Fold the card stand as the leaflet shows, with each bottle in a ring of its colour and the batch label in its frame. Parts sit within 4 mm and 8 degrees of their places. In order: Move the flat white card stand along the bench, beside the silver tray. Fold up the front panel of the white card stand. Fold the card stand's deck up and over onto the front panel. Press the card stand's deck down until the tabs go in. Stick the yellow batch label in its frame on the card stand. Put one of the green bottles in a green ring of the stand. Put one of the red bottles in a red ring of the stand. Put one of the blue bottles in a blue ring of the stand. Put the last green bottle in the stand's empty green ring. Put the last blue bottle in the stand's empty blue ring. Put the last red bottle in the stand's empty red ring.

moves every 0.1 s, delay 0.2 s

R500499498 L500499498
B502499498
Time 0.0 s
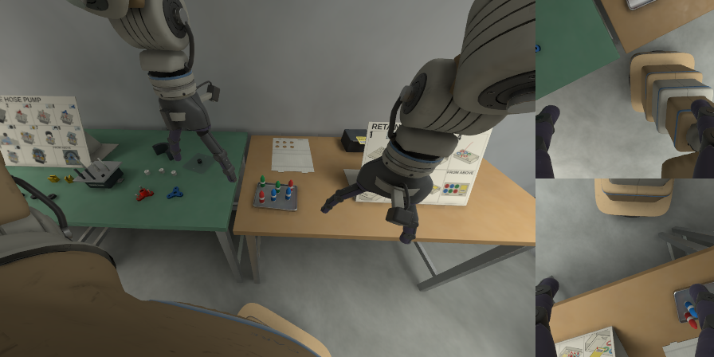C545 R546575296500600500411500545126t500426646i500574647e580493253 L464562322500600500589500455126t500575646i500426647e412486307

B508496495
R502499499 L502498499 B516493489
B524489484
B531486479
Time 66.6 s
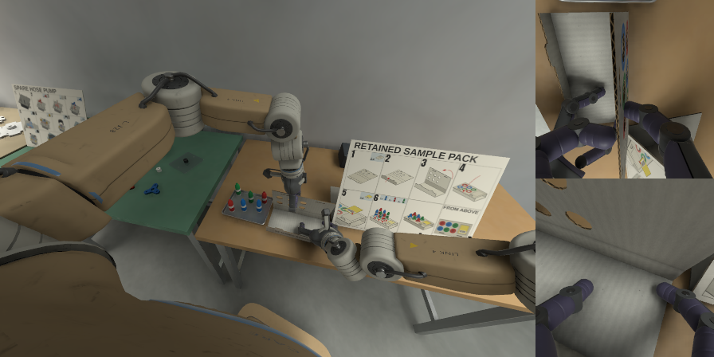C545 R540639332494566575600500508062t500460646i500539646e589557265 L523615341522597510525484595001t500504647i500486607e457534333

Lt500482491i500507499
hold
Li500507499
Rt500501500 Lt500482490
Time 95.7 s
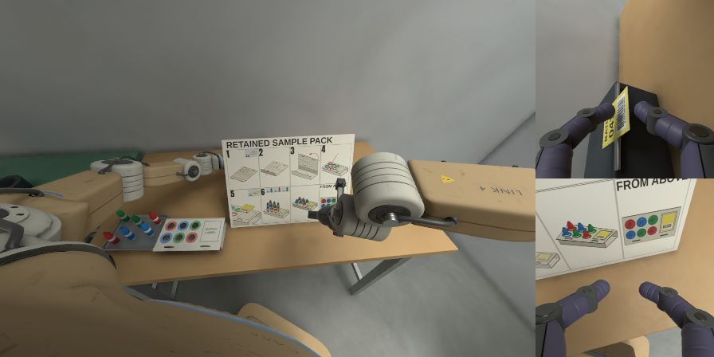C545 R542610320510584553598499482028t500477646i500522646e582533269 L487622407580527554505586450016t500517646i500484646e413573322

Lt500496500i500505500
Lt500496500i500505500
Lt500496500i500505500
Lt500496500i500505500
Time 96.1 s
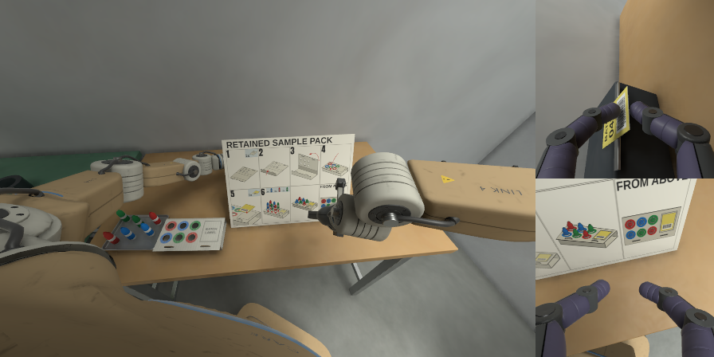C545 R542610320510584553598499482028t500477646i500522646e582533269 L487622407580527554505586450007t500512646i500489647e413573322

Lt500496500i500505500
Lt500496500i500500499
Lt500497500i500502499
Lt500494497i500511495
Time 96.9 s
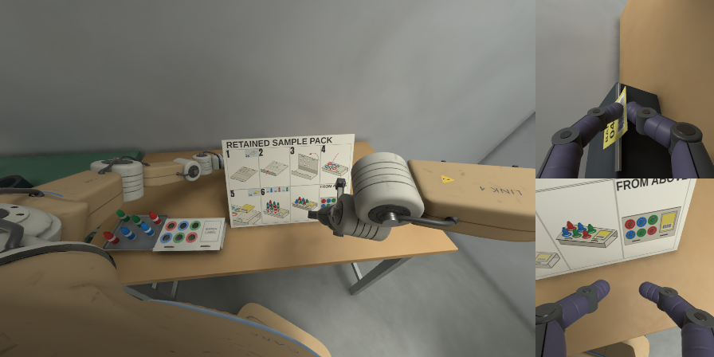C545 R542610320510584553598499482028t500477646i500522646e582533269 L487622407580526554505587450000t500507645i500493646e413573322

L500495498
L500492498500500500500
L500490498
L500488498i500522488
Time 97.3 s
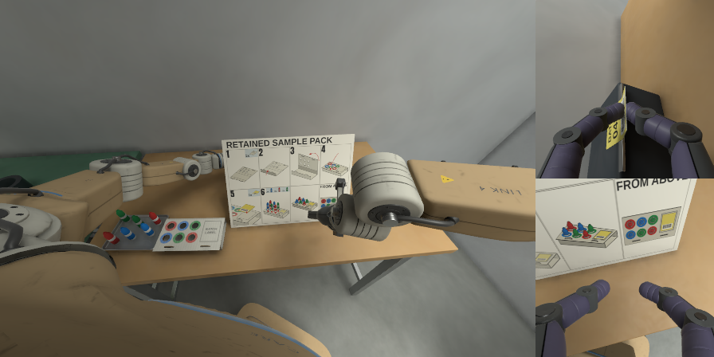C545 R542610320510585552598499482028t500477646i500522646e582533269 L487621407580527554505587450000t500506645i500494646e412572322

L500485499t500490495i500518490
L500484500t500495498i500512495
L500482500t500496499i500509496
L499482500t500496498
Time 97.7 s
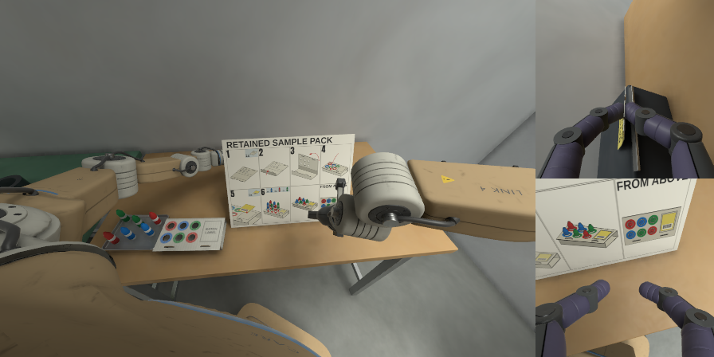C545 R542610320510584553598499482028t500477646i500522646e582533269 L487616407580526554505587450000t500506645i500494646e410569322

L498482499
L491485498
L480489495
L467491492
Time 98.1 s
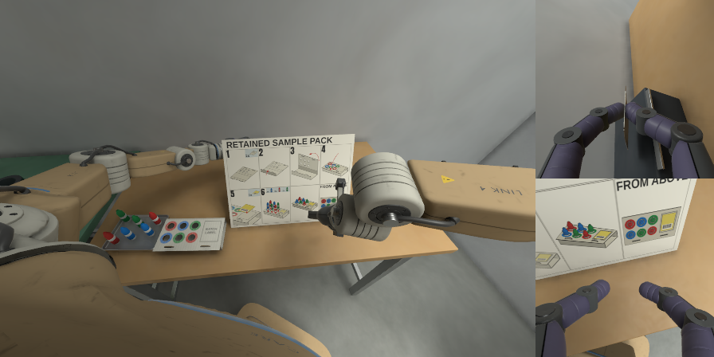C545 R542610320510584553598499482028t500477646i500522646e582533269 L485610408580526554505587450000t500507645i500494646e406566322

L458493490
L455494489
L453494488t500494498i500511495
L454494486t500493497i500513494
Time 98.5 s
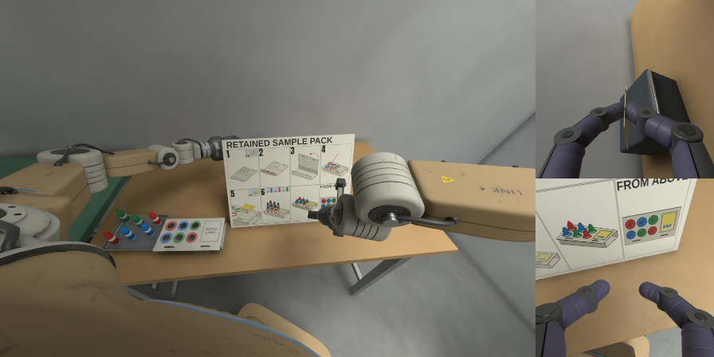C545 R542610320510584553598499482028t500477646i500522646e582533269 L469607404580527554505587450000t500507645i500494646e395562317

L456494481t500494498i500511495
L461495474t500493497i500513494
L466496466500501500500t500491496i500515492
L475498458499502500500t500490495i500518491
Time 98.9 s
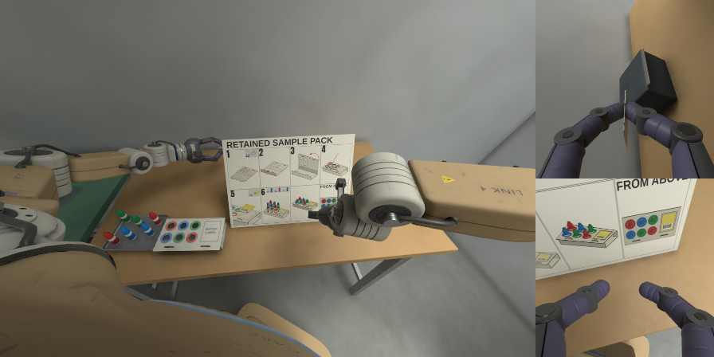C545 R542610320510584553598499482028t500477646i500522646e582533269 L450606397580527554505587450000t500507645i500494646e385556309

L484499453498503499500t500488494i500520489
L493499449498503499500t500487493i500522487
L500500448498503499500
L505501447499503500500t500487493
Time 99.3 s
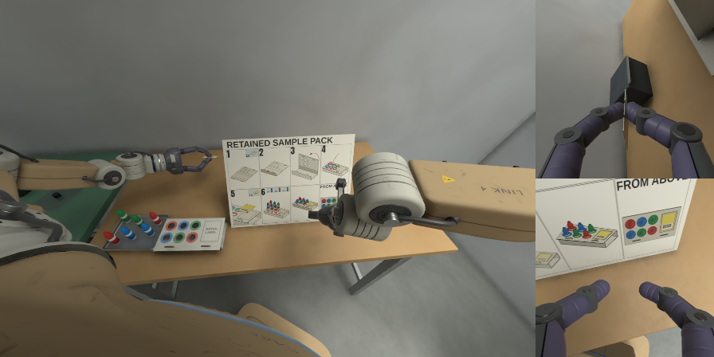C545 R542610320510584553598499482028t500477646i500522646e583533269 L442606379581528551504585448000t500506645i500495646e376547300

L507501447499503500500
L508501448498503499500
L508502449498504499500
L508504451498504500500e496494493
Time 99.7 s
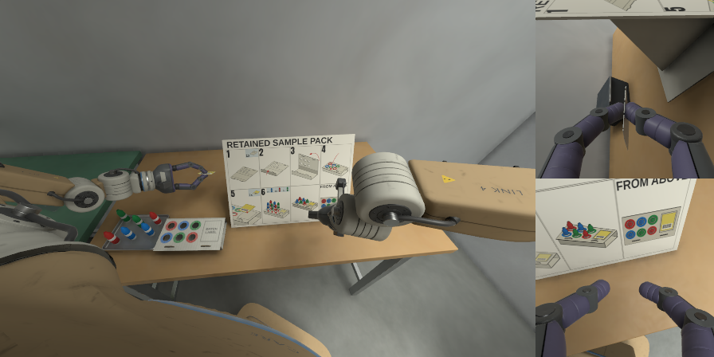C545 R542610320510584553598499482028t500477646i500522646e582533269 L444607357583529548502584446000t500506645i500495646e373538296

L508505457
L509507462
L509510463t500489495i500519490
L510512465499501499500t500494498i500512495
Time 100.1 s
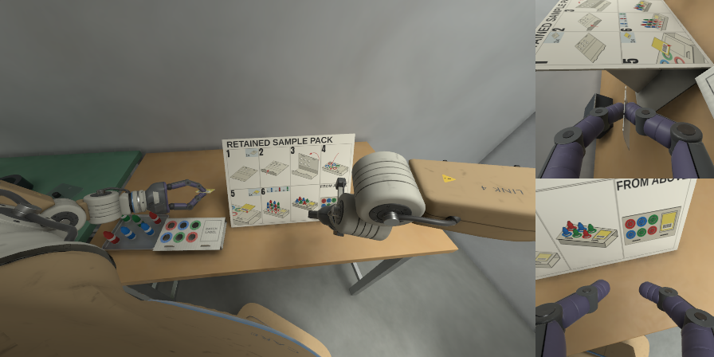C545 R542609320510584553598499482028t500477646i500522646e582533269 L447609339584530545500583444000t500506645i500495646e372536294

L511513466t500496499i500510496
L511513467t500495498
L510514467500500500500i500510495
L508511473
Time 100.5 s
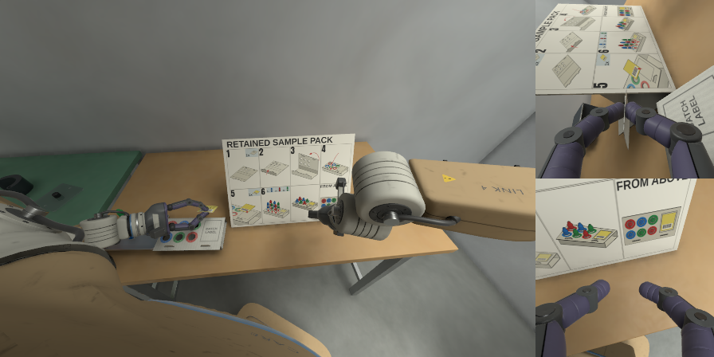C545 R542609320510584553598499482028t500477646i500522646e582533269 L451615325584530544501582443000t500507645i500495647e372542294

L505505486
hold
hold
L500498499
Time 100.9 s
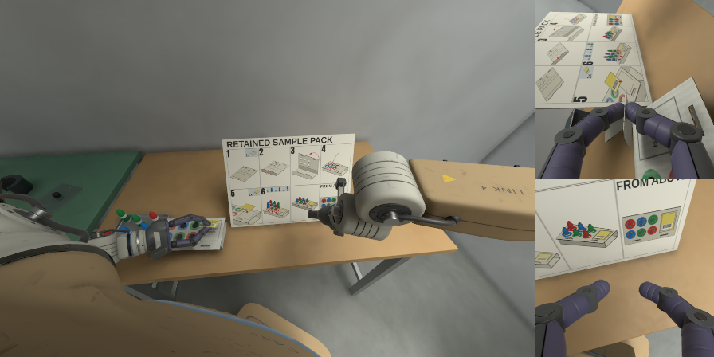C545 R542609320510584553598499482028t500477646i500522646e582533269 L454618319584530545501582443000t500507645i500495647e373547295

hold
L500499499499500500500
L499501500496499499500
L498503502493498497500
L497505503492498496500
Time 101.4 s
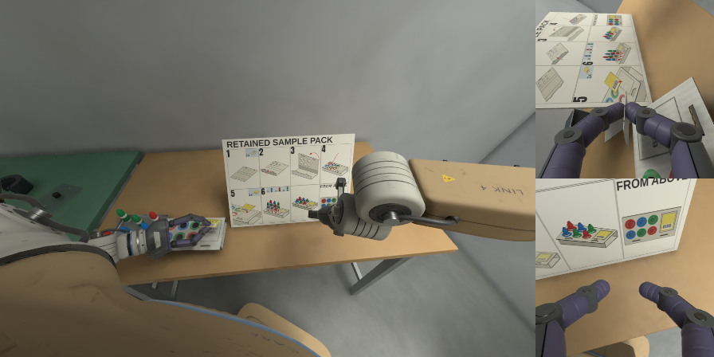C545 R542609320510584553598499482028t500477646i500522646e582533269 L453618319584530544501582443000t500507645i500495647e373547295

L497505503493499496500
L498502501495499498500
hold
hold
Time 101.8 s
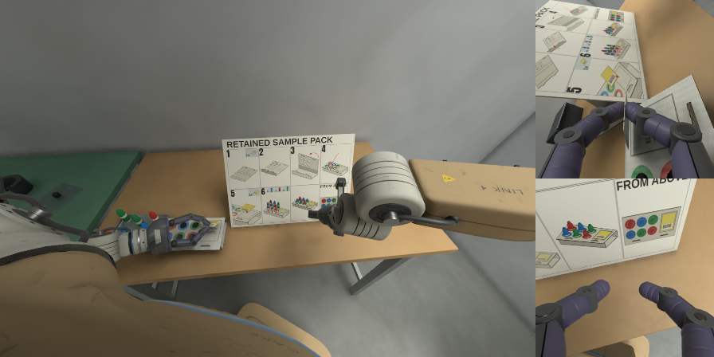C545 R542609320510584553598499482028t500477646i500522646e582533269 L452621320585531543506575434000t500507645i500495647e373548295

hold
L500500498
L500501498
L501502498
L501501499499500500500
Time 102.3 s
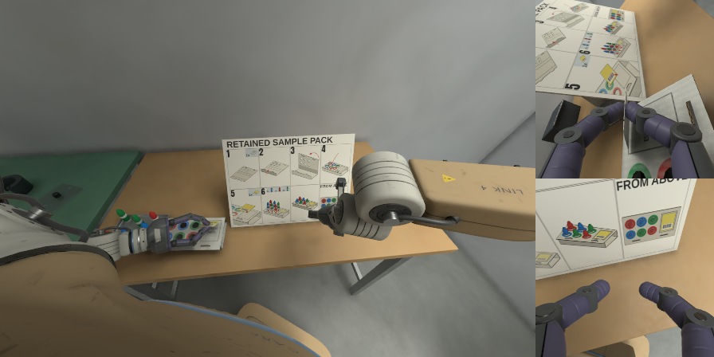C545 R542609320510584553598499482028t500477646i500522646e582533269 L452621320585531543507574433000t500507645i500495647e373548295

L500500499495500500500
L500500498489500500500
L500500498484500500500
L501501498482500500500
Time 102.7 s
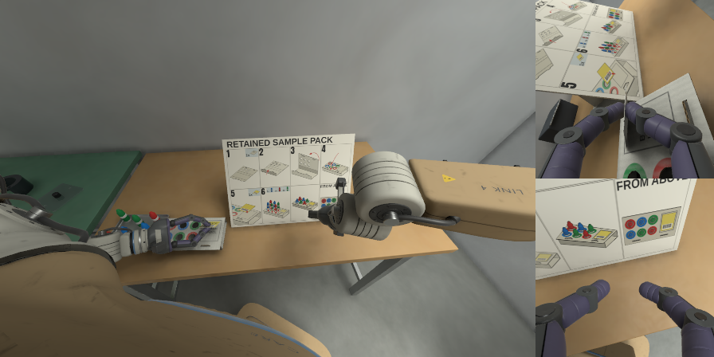C545 R542609320510584553598499482028t500477646i500522646e582533269 L452622320585533541507571430000t500507645i500495647e373547295

L500502498481500500500
L500502499480500500500
L500502499481500500500
L500503500481500500500
